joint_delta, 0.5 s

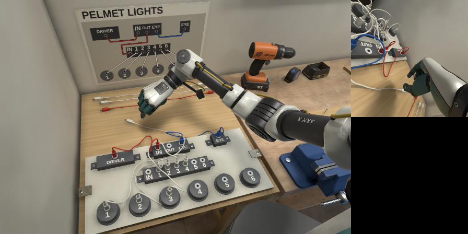R joints 25 37 75 88 -81 -91, 530 -337 88, 39 23 -89, 15 94 31, 9, tips 15 30 124, 15 65 125, 6 43 74, -10 41 66, -21 39 59. Torso joints 455. Base. Camera 198 94 677, 30 -60 -74, -87 -49 4

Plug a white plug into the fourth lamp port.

R598421362387485229501t500500500i499500500m500500500r500500500l501500500 B500500500
